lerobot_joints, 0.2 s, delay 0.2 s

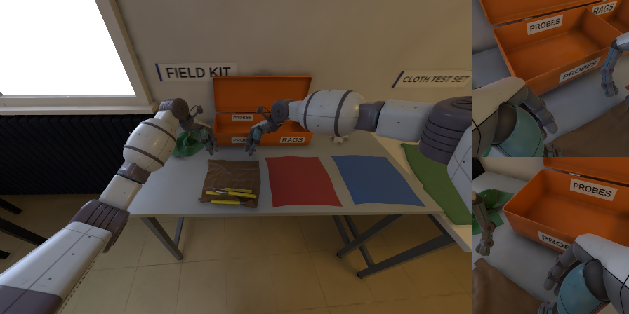R joints 109 35 -106 78 104 -47 38, 802 -67 887, -45 37 -81, 89 21 -40, 19, tips 21 38 153, 30 78 154, 6 78 154. L joints 66 22 -27 79 56 -91 26, 798 114 892, -45 -37 -82, -89 22 39, 18, tips 21 -39 153, 30 -77 155, 6 -77 155. Torso joints 480. Base. Head 0 45. Camera 198 0 1445, 71 0 -71, 0 -100 0
{"right_j1.pos": 108.7, "right_j2.pos": 34.7, "right_j3.pos": -105.7, "right_j4.pos": 78.1, "right_j5.pos": 104.3, "right_j6.pos": -47.2, "right_j7.pos": 37.6, "right_grip.pos": 16, "right_thumb_x.pos": 21.3, "right_thumb_y.pos": 38.3, "right_thumb_z.pos": 153.2, "right_index_x.pos": 29.7, "right_index_y.pos": 77.7, "right_index_z.pos": 154.2, "right_middle_x.pos": 6.0, "right_middle_y.pos": 77.9, "right_middle_z.pos": 154.1, "left_j1.pos": 66.4, "left_j2.pos": 22.0, "left_j3.pos": -27.2, "left_j4.pos": 79.3, "left_j5.pos": 55.5, "left_j6.pos": -90.7, "left_j7.pos": 25.8, "left_grip.pos": 15, "left_thumb_x.pos": 21.4, "left_thumb_y.pos": -38.7, "left_thumb_z.pos": 153.1, "left_index_x.pos": 30.0, "left_index_y.pos": -77.1, "left_index_z.pos": 154.9, "left_middle_x.pos": 5.8, "left_middle_y.pos": -77.3, "left_middle_z.pos": 154.7, "t1.pos": 480.1, "forward.pos": 0.0, "left.pos": 0.0, "turn_left.pos": 0.0, "pan.pos": 0.1, "tilt.pos": 45.1}

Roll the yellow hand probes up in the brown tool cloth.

{"right_j1.pos": 115.6, "right_j2.pos": 39.0, "right_j3.pos": -110.9, "right_j4.pos": 92.0, "right_j5.pos": 86.9, "right_j6.pos": -38.9, "right_j7.pos": 53.0, "right_grip.pos": 21, "right_thumb_x.pos": 21.2, "right_thumb_y.pos": 34.6, "right_thumb_z.pos": 153.2, "right_index_x.pos": 29.8, "right_index_y.pos": 80.1, "right_index_z.pos": 154.2, "right_middle_x.pos": 6.0, "right_middle_y.pos": 81.6, "right_middle_z.pos": 154.2, "left_j1.pos": 62.3, "left_j2.pos": 26.8, "left_j3.pos": -25.5, "left_j4.pos": 93.1, "left_j5.pos": 51.7, "left_j6.pos": -85.1, "left_j7.pos": 24.7, "left_grip.pos": 20, "left_thumb_x.pos": 21.3, "left_thumb_y.pos": -35.3, "left_thumb_z.pos": 153.1, "left_index_x.pos": 30.1, "left_index_y.pos": -80.7, "left_index_z.pos": 154.9, "left_middle_x.pos": 5.8, "left_middle_y.pos": -80.8, "left_middle_z.pos": 154.7, "t1.pos": 481.7, "forward.pos": -0.1, "left.pos": 0.0, "turn_left.pos": 0.0, "pan.pos": 0.1, "tilt.pos": 45.0}
